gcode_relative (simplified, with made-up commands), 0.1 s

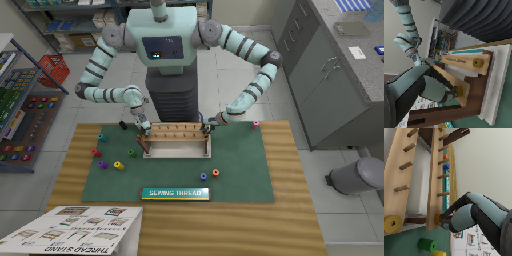R 444 -105 143, 32 -28 -90, 72 69 4, 2, tips 12 29 104, 13 50 105, 5 37 62. L 444 203 146, 37 -20 -91, 38 92 -5, 0, tips 13 -31 104, 13 -49 105, 6 -36 62. Base. Camera 830 178 913, -48 -5 -88, -1 100 -5

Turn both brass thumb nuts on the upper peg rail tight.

T1 G91 G1 X0.0 Y-0.2 Z2.1 A0.3 B0.4 C3.0 S1.3
T2 G91 G1 X0.8 Y-0.5 Z3.3 A0.4 B0.1 C2.3 S3.9
